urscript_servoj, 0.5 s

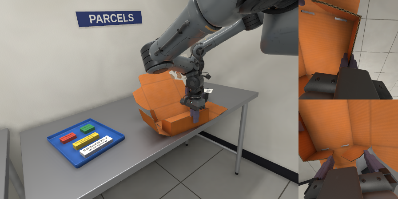R joints 82 17 -116 71 -57 0 58, 555 -118 91, 6 5 -100, 100 -4 6, 94. L joints 62 8 -95 75 -74 -24 62, 424 2 45, -1 0 -100, -100 4 1, 7. Torso joints 526. Base. Camera -153 585 490, 81 -46 -36, -52 -85 -9
servoj([1.4377, 0.2961, -2.0188, 1.2388, -0.9908, 0.0070, 1.0151]) # right
rq_move(0) # right
servoj([1.0887, 0.1416, -1.6520, 1.3115, -1.2955, -0.4134, 1.0887]) # left
rq_move(236) # left
set_torso([0.526])
set_base([0.000, 0.000, 0.0000])

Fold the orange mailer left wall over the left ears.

servoj([1.4337, 0.2723, -2.0272, 1.3519, -1.0649, -0.0319, 1.1389]) # right
servoj([1.0888, 0.1381, -1.6534, 1.3039, -1.2909, -0.4173, 1.0917]) # left
rq_move(254) # left
set_torso([0.527])
